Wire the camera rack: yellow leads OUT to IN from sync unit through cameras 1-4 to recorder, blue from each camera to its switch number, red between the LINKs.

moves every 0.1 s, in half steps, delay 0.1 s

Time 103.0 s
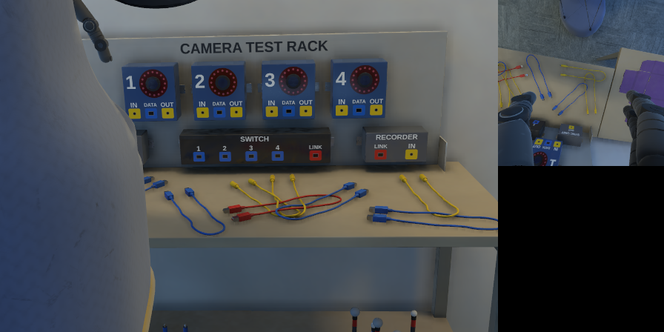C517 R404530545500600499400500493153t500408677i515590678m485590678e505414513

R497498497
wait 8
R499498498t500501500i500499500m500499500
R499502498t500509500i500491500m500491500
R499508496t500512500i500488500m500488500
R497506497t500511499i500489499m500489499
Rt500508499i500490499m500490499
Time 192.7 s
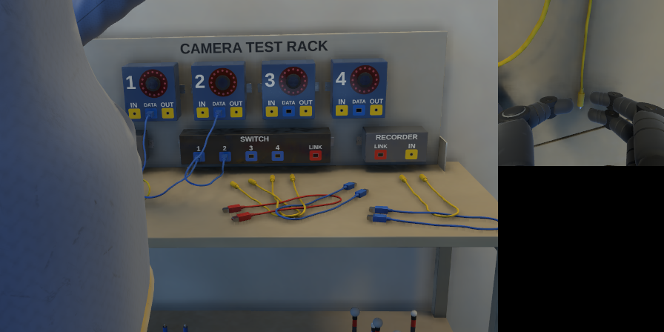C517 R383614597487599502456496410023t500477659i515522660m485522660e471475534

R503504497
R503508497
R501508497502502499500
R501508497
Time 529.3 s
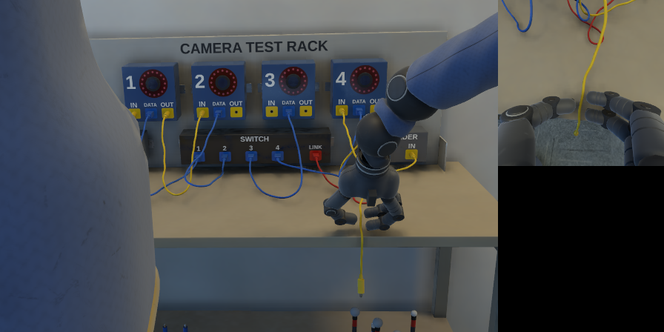C517 R554616527501584554600500497014t500481659i515516660m485517660e618487408

Rt500504500i500495500m500495500
Rt500504500i500495500m500495500
Rt500504500i500495500m500495500
Rt500504500i500495500m500495500
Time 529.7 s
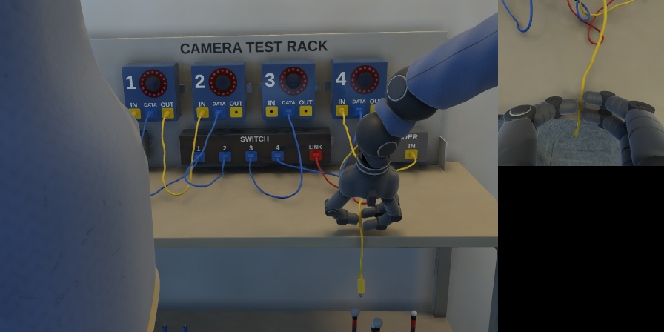C517 R554616527501584554600500497003t500485659i515511660m485511660e618487408

Rt500504500i500495500m500495500
Rt500505500i500495500m500495500
Rt500505499i500495499m500495499
Rt500501499i500498499m500498499
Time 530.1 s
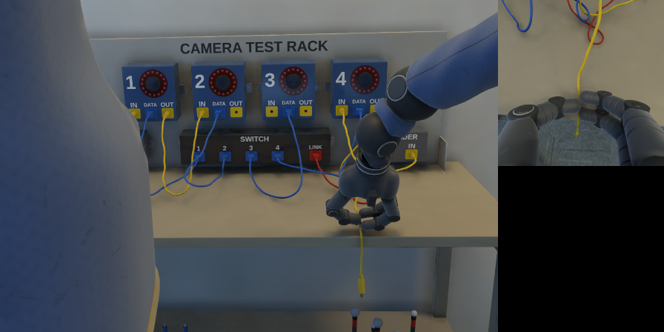C517 R554616527502584554600500497000t500488660i515507661m485507661e618487408

Rt500505496i500496497m500496497
Rt500507495i500494496m500494496
Rt500509495i500493496m500493496
hold
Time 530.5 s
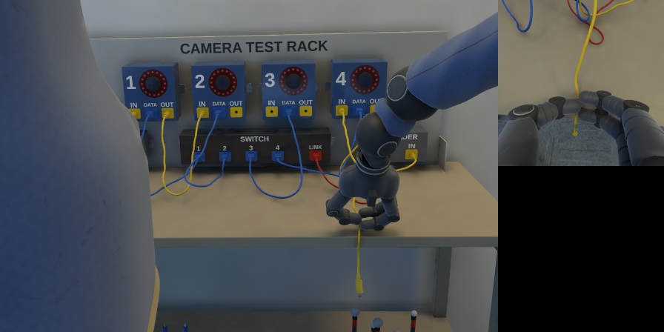C517 R554616527502584554600500497000t500489659i515506660m485506660e618487408

Rt500508495
hold
hold
hold
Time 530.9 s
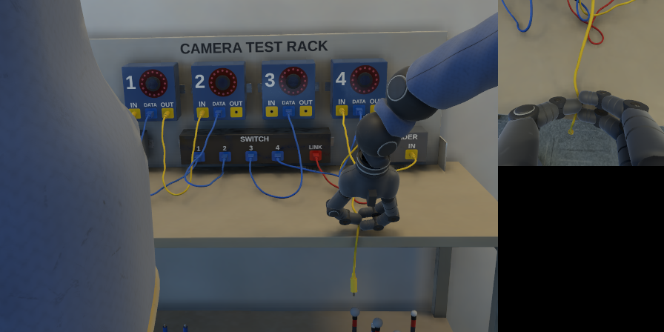C517 R554616527501584554600500497000t500489659i515505660m485505660e618487408

hold
hold
hold
hold
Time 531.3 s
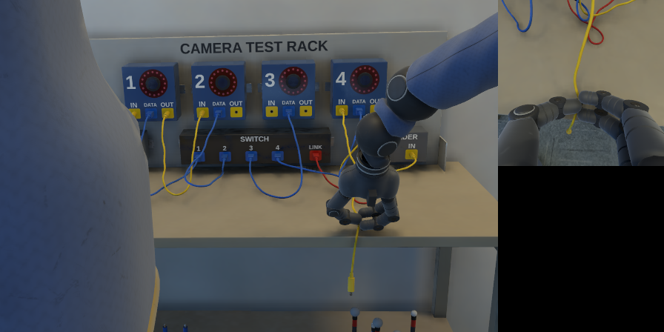C517 R554616527502584554600500497000t500489659i515505660m485505660e618487408

hold
hold
hold
hold
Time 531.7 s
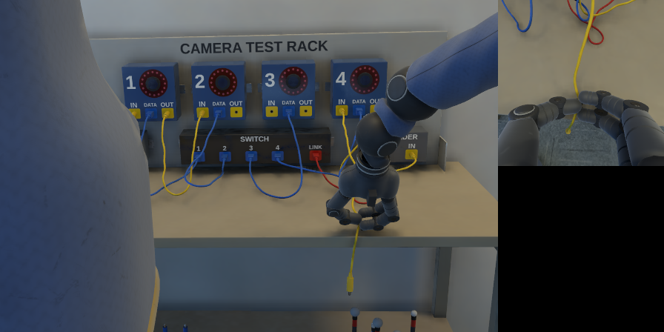C517 R554616527501584554600500497000t500489659i515505660m485505660e618487408

R497476499
R497452499
R497426499497506499500e503494480
R494410500494514500500e501490497
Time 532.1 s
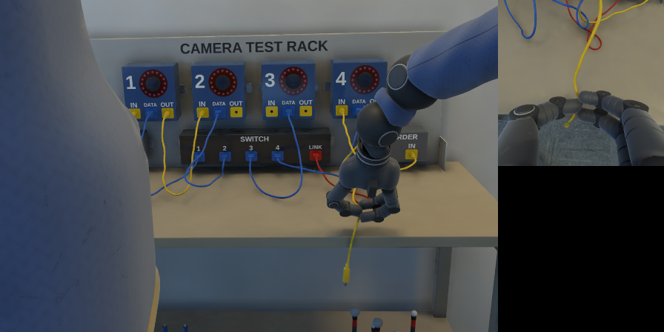C517 R555610527502584554600500496000t500489659i515505660m485505660e618487405

R491408504490526502500
R489414504484538502500
R485420510482546503500
R476430516480548504500e478474625
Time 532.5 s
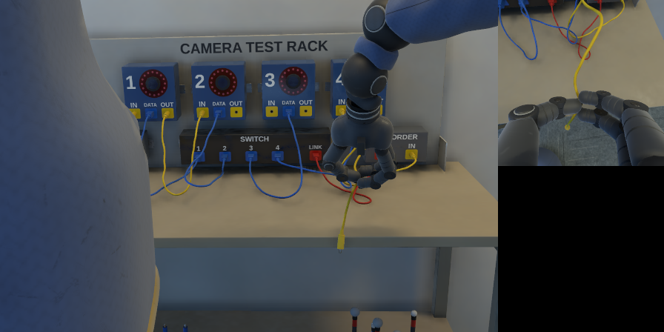C517 R553592527510588546597502475000t500489659i515505660m485505660e618485410

R469438519479548506500
R457450523480552508500
R447466529480554510500e451460644
R440480534480554510500e446460637
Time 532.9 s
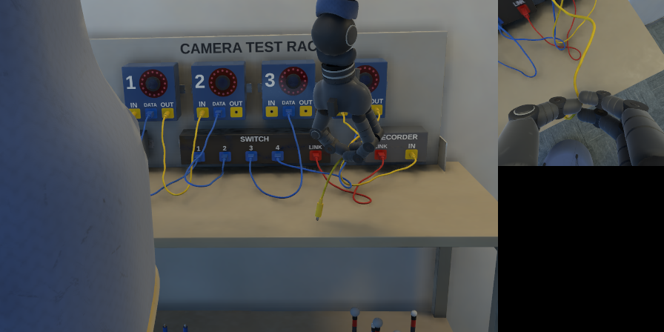C517 R546581531518594529582502443000t500489659i515505660m485505660e612479435

R430492540480560514500e441446628
R421502544480568521500e431430621
R418510547485570523500e436444600
R421520546490568523500e453482572
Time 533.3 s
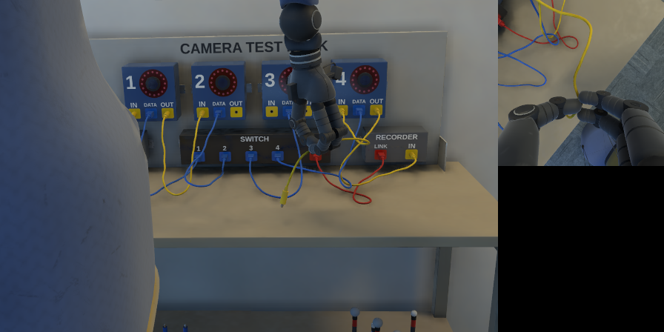C517 R531581540514599508548500412000t500489659i515505660m485505660e599467463

R437544537492558524500e473520545
R460566531495548521500e487540527
R488582520499530513500e498548511
R508592510e500548506
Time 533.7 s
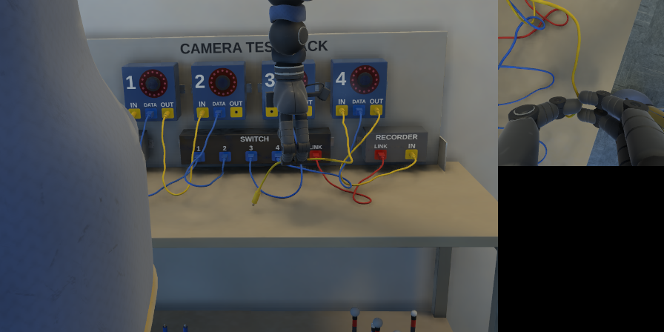C517 R520592548500600499509499400000t500489659i515505660m485505660e591467476

R520592503503502503500e503544501
R523590499
R523576498
R518560497
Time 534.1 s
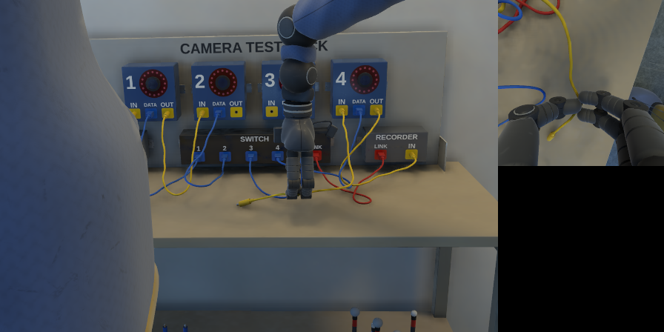C517 R524612549498600499507499400000t500489659i515505660m485505660e590475478

R512538498e502536495
R507524497
R504510499
R499502498
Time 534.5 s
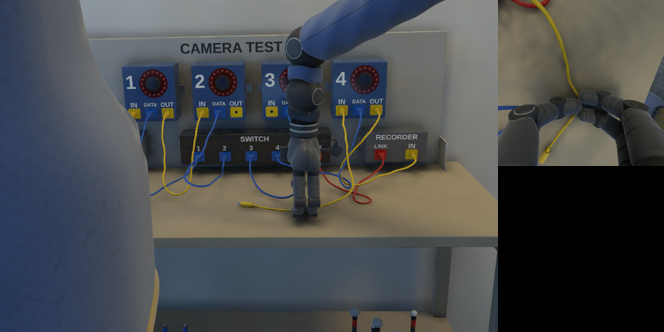C517 R526620549498600500507500400000t500489659i515505660m485505660e591482477

hold
hold
hold
Rt500505496i500497497m500497497
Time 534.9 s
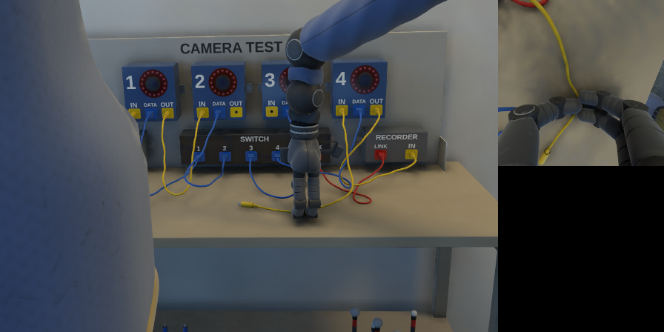C517 R526621549498600500507500400000t500489659i515505660m485505660e591482477

Rt500497498i500506499m500507499
Rt500489500i500515500m500515500
Rt500487501i500516501m500517501
Rt500490501m500512501
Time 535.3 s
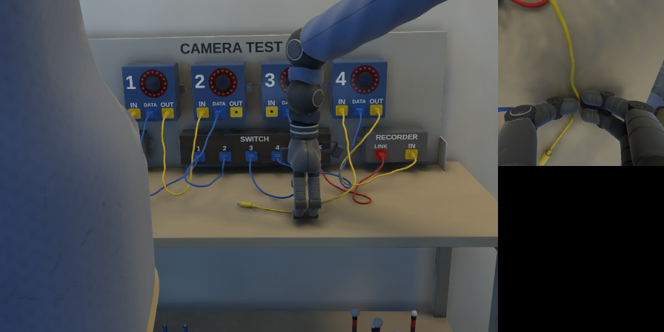C517 R526621549498600500507500400008t500483658i515514660m485514659e591482477

hold
hold
hold
hold
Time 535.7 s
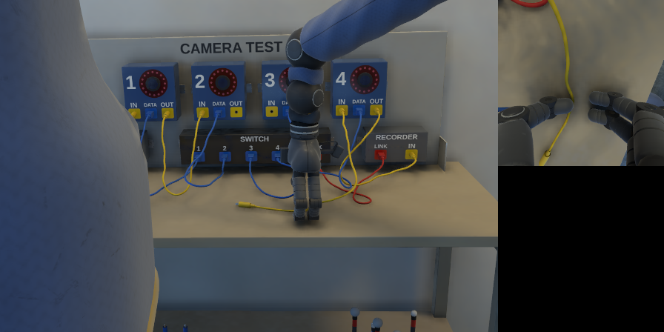C517 R526621549498600500507500400024t500476659i515522660m485522660e591482477

hold
R497496499499500503500
R496496500498500505500
R487496499497502508500
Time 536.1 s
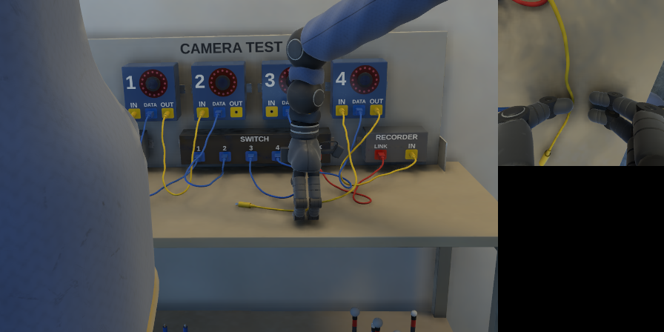C517 R526621549497600499507500400024t500476659i515522660m485522660e591482477

R477496501497502508500
R463496504497502508500
R453496506497502510500
R448496505497502508500
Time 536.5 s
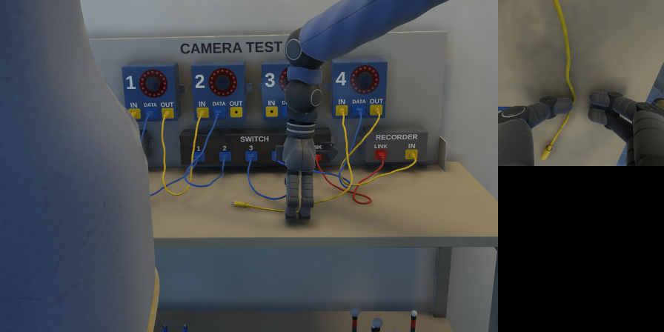C517 R520620550491600497505497400024t500476659i515522660m485522660e590483478

R450496504
R452496504e477502528
R462496502e482500524
R471496503
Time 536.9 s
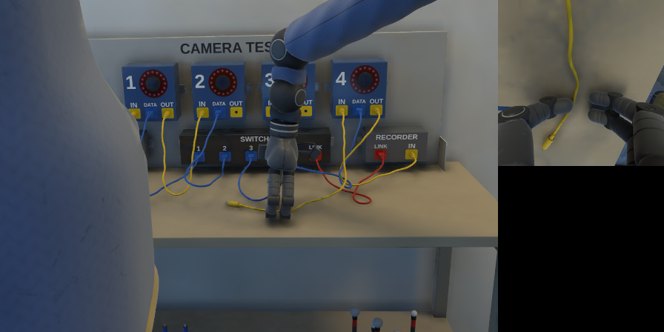C517 R510620551489599496505496400024t500476659i515522660m485522660e586484483

R483498500
R489496500
hold
hold
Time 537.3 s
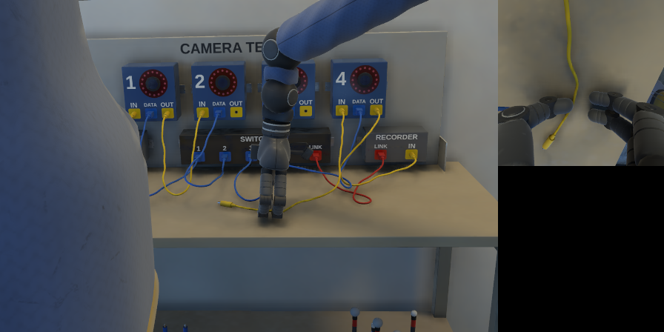C517 R507620552489599496505496400024t500476659i515522660m485522660e584484486

hold
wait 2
R499494496t500492500i500508500m500508500
R499492496t500486503i500517506m500516506
R499490498t500486505
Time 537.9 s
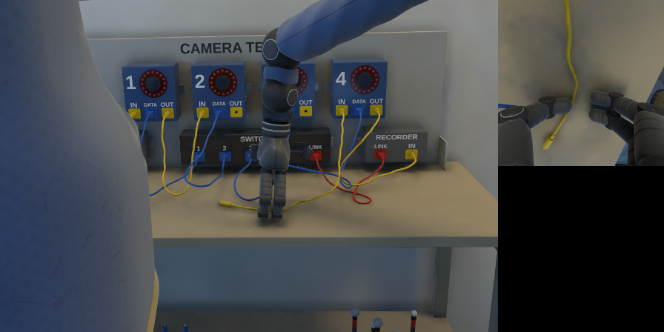C517 R507620551488599496505496400031t500472659i515526660m485526660e584484486

R499490498
R499492498i500506502
R501492497i500504501
R501488497i500501500
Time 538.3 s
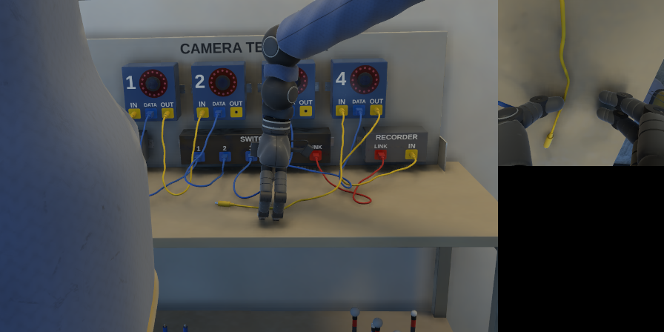C517 R507619551488599496505496400055t500461664i515539666m485538666e585484485

R501486497
R501484497t500499501i500499500
R502482499
R504474499
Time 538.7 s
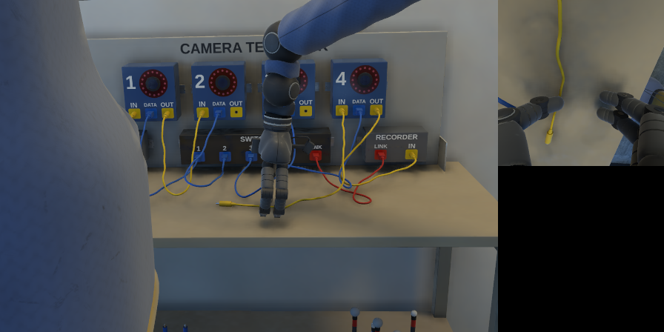C517 R508616551488599496505496400056t500460664i515539666m485538666e585483484

R502468499
R495458504500504500500
R483452511500510500500
R464452523500520500500
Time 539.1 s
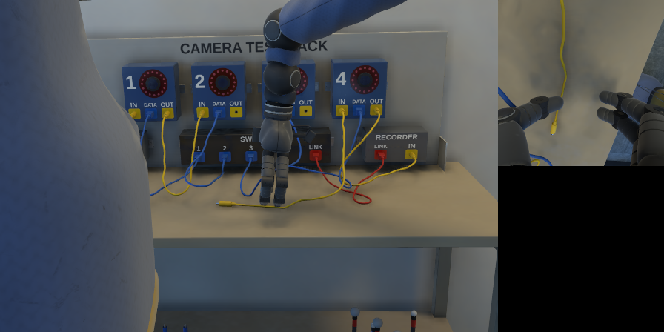C517 R508609552488599496503496400056t500460665i515539666m485538666e587480483

R447462534500528500500e474490532
R440478538500532500500e464498540
R442492538500532500500e463504542
R455498528500526500500
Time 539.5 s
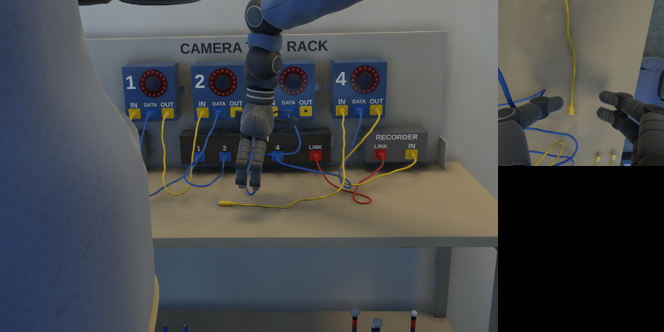C517 R497604559487599499482496402056t500460665i515539666m485538666e581478489

R469502519502518499500
R485506506502510499500
hold
hold
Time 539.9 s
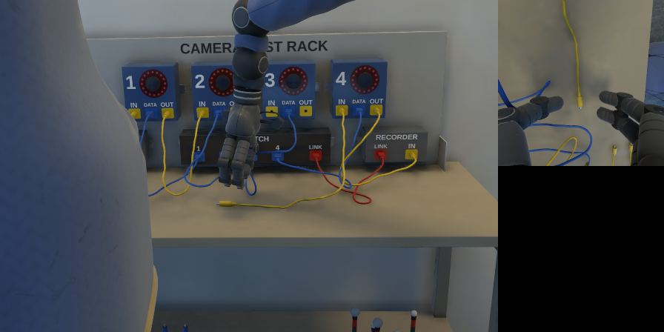C517 R492604563488599500471497404056t500460665i515539666m485538666e577479494

hold
R497492486500498500500t500502497i500496494m500496494
R498488473t500512494i500488494m500488494
R498484458500496500500i500488495
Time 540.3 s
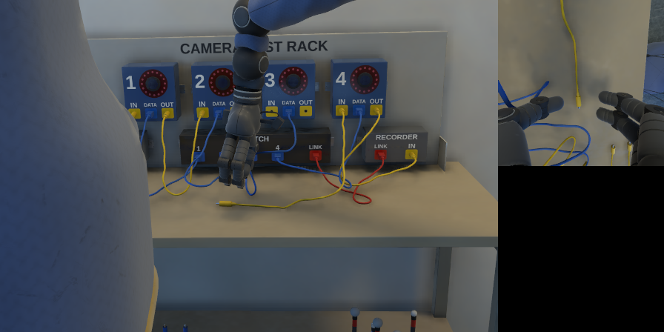C517 R492604562488599500471497404052t500461663i515536663m485535663e577479493

R495484448500492500500i500490498m500490498
R485502463500492500500
R478526487500492500500t500502500i500496500m500496500
R475538514498492501500t500504500i500497500
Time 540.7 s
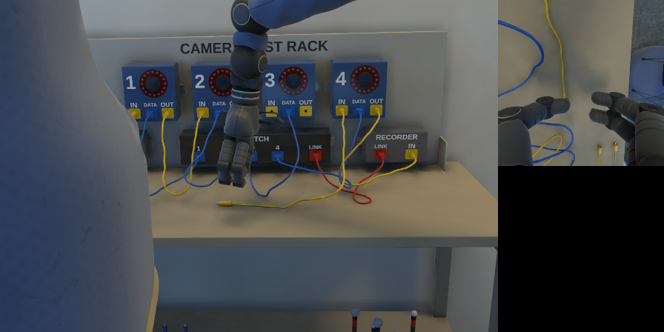C517 R490603554488599500476497403030t500472659i515525660m485524660e580479490

R480538531498492501500t500505499i500500499m500500499e467514532
R484528543500494500500t500506498i500499499m500499499
R489516543502494499500t500499500i500499500m500499500
R494506534t500500499i500497500m500497500
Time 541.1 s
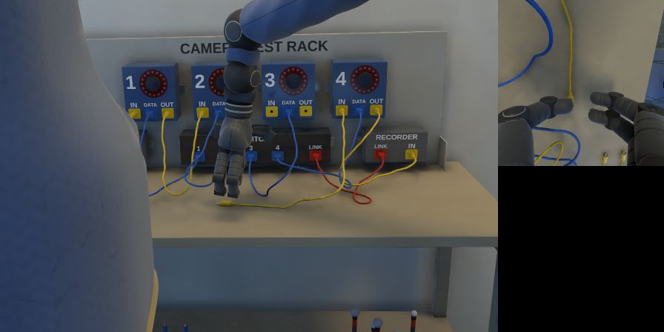C517 R486611561487599498481496402023t500477658i515523659m485523659e574482496

R496504523t500499501i500499501m500500501
R498502511t500502500i500499500m500499500
Rt500500501i500501501m500501501
hold
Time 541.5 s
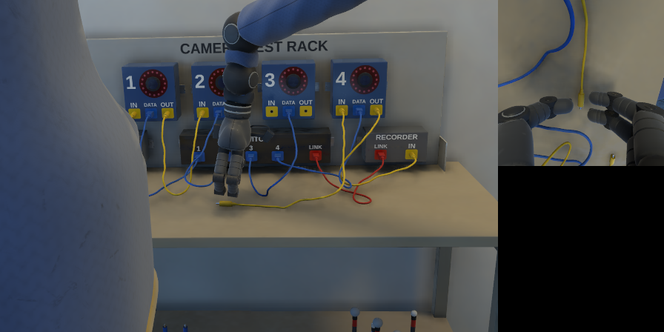C517 R486613566487599499482496402022t500477658i515521660m485522660e571483499

hold
R497498499
R497502499
R497506499
R499508498
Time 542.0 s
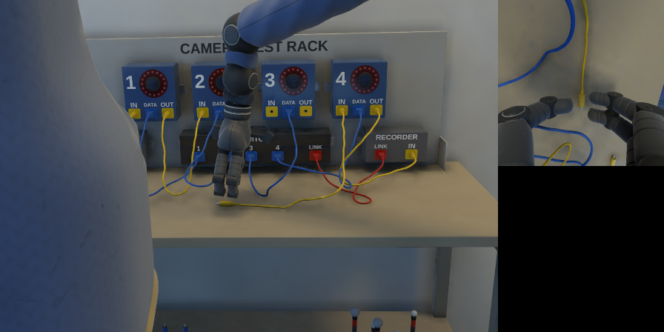C517 R486613566488599499482497402023t500476659i515522660m485522660e570483499

R499506498
R499506498
R497506499
R497506499
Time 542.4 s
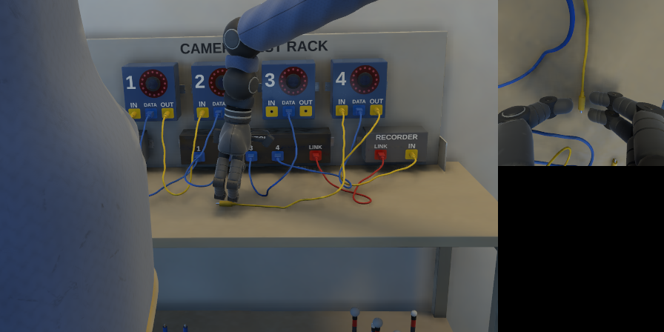C517 R486616566487599499482497402023t500476659i515522660m485522660e570484500

R499506498
R499506498
R499508496
R499508496
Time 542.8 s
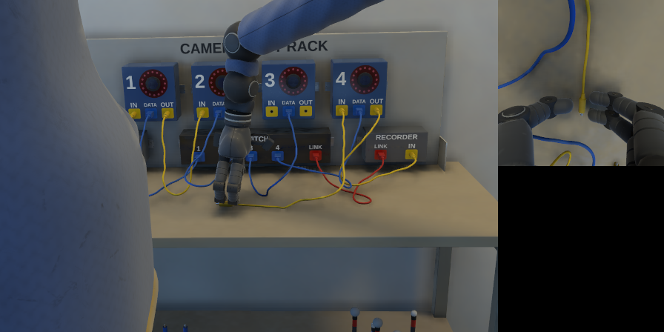C517 R486618566487599499482497402023t500476659i515522660m485522660e570486500

R499508496
R497506499
R497506499
R499506498
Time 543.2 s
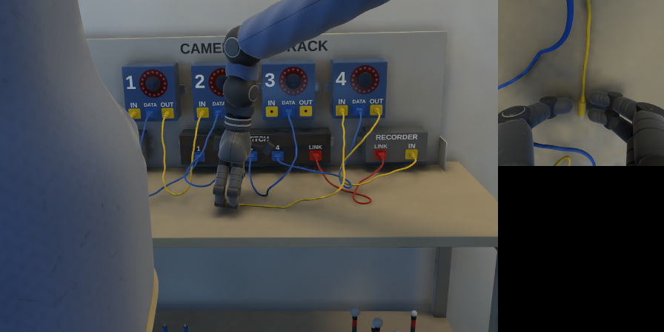C517 R486620566487599499482497402023t500476659i515522660m485522660e569487500

R499506498
R499496498
hold
R497496499
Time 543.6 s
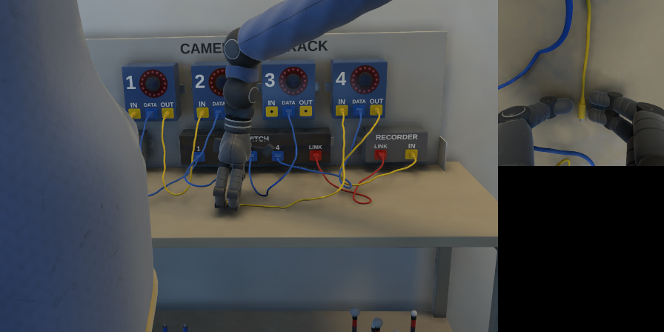C517 R486621566488599499482497402023t500476659i515522660m485522660e569488500

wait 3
R497496499t500502500i500498500m500498500
R497494499t500505500i500495500m500495500
Ri500495500m500495500
R499494498t500504500i500495500m500495500
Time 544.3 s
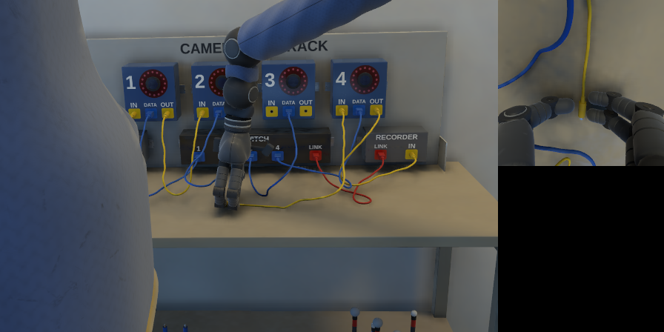C517 R486620566487599499482497402018t500479659i515519660m485519660e569487500

Rt500503500i500495500m500495500
Rt500503500i500495500m500495500
Rt500503500i500495500m500495500
Rt500504500i500495500m500494500
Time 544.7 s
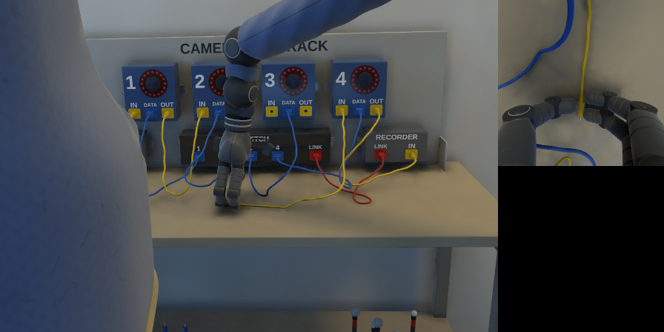C517 R486620566487599499482497402008t500483659i515513660m485514660e569487500

Rt500504500i500495500m500494500
Rt500500499i500500499m500499499
Rt500506495i500496497m500493495
Rt500513491i500491494m500488492
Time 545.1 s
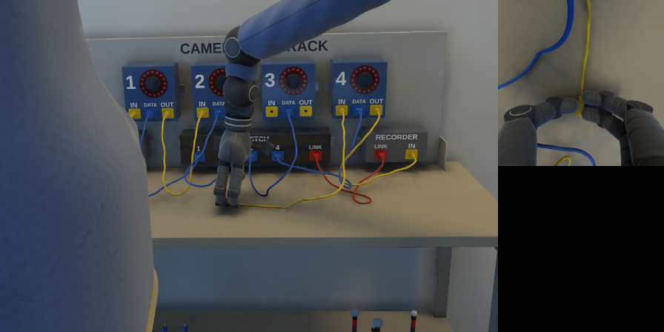C517 R486620566487599499482497402005t500484659i515510660m485512661e570487500

Rt500518488i500486492m500484490
hold
Rt500519488i500486492m500482490
hold
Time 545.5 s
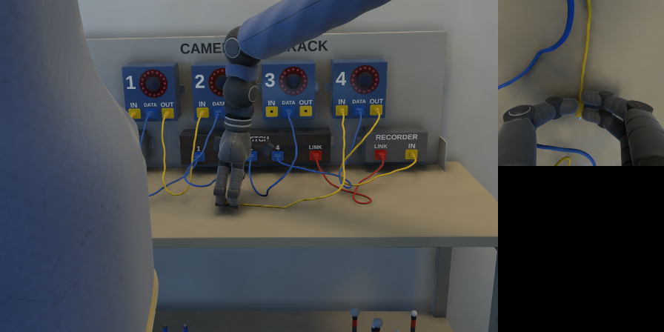C517 R486620566487599499482497402004t500485659i515509660m485512661e569487500

R499498498m500482489
R499500498
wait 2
R502476495
R506448493500502500500
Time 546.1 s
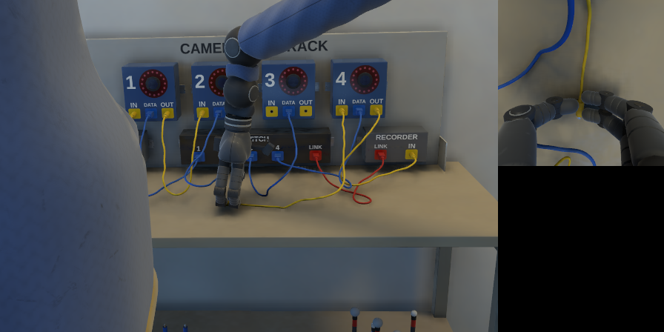C517 R486620566487599499482497402004t500485659i515510660m485512661e570487500

R509414490498514501500
R514394486494530502500
R525386482493542503500e539454463
R536392477491550504500
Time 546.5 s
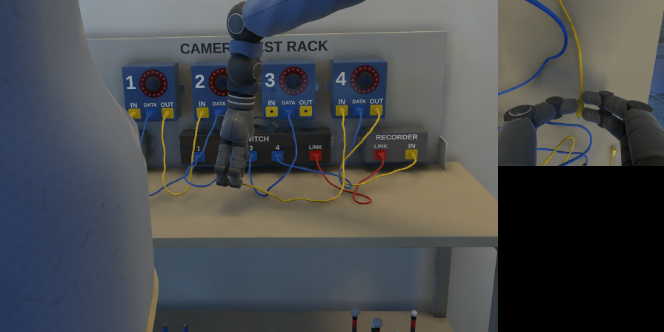C517 R488604564486599499472495404004t500485659i515510660m485512661e575481495

R557404476491558504500
R577424476490562506500
R591432492490564508500
R597438512492564507500
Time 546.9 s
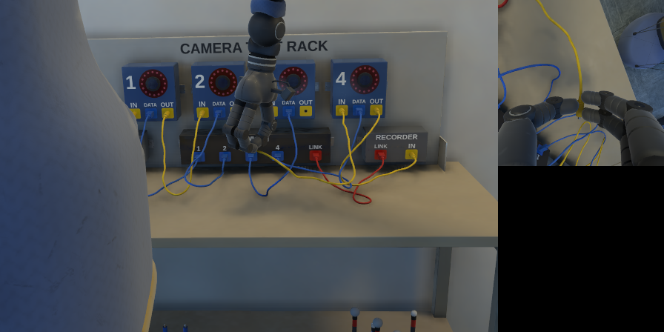C517 R500584560483598500436489424004t500485659i515510660m485512661e587474482

R592442533492564507500
R587448546495562508500e522492463
R577460565497560508500
R564470582497556508500
